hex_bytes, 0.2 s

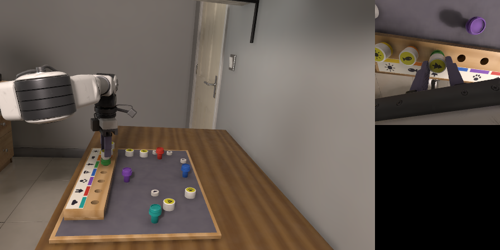R -240 369 880, 1 100 1, 49 0 -87, 32. Base. Camera 459, 2 28 96, 100 -9 0

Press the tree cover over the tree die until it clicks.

7F7804844800800800CC5800800800
